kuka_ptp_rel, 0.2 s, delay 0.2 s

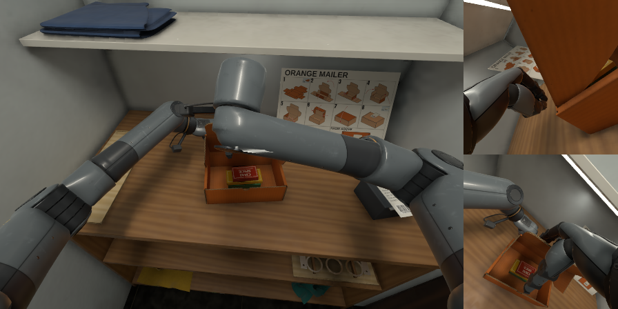R joints 63 38 -54 122 40 -100 77, 534 9 251, 4 0 -100, 100 5 4, 96, tips 17 -13 122, 29 102 125, 6 107 125, -18 107 121. L joints 50 32 -39 70 96 -52 -65, 691 36 76, 25 -31 -92, -12 93 -35, 0, tips 17 -41 122, 24 -52 125, 6 -50 124, -13 -41 61. Torso joints 640. Base. Head 0 46. Camera 131 0 596, 70 0 -72, 0 -100 0

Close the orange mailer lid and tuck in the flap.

R: PTP_REL {A1 -0.98, A2 -0.04, A3 -0.31, A4 0.88, A5 0.05, A6 -0.36, A7 0.58}
L: PTP_REL {A1 -0.39, A2 0.38, A3 -0.06, A4 0.96, A5 -0.21, A6 0.19, A7 0.50}
L: GRIP(0.1)
